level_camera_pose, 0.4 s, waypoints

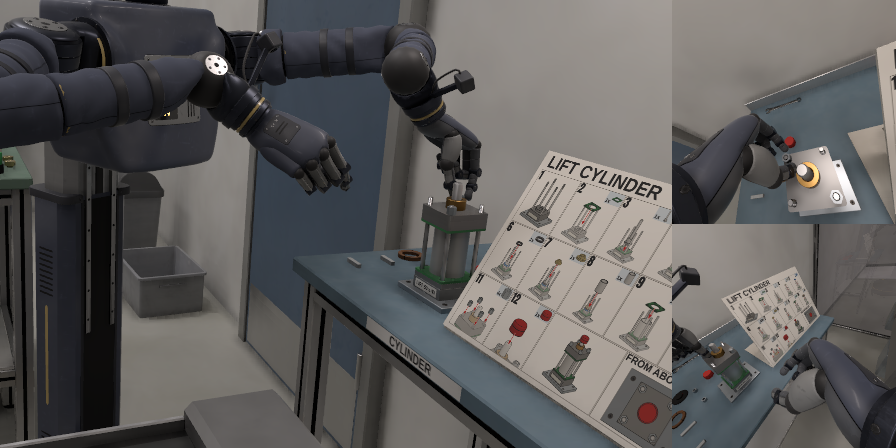R 16 222 1053, 48 71 52, 74 0 -68, 11, tips 15 28 124, 15 65 125, 6 43 74, -10 40 66, -21 39 59. L 229 258 1218, 14 98 -17, -76 -1 -65, 9, tips 16 -30 125, 15 -64 125, 7 -44 73, -10 -41 64, -21 -39 59. Base. Camera 427, 2 26 97, 100 -9 0
R504555513548571552574500432011t500500500i500500500m500500500r500500500l500500500 L557565554514598483424499435009t500500500i500500500m500500500r500500500l500500500 B500500500

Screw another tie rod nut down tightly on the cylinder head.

R504555514548571552574500432012l499500500 L557565555514598484426500433010t500499500m499500501r500500502
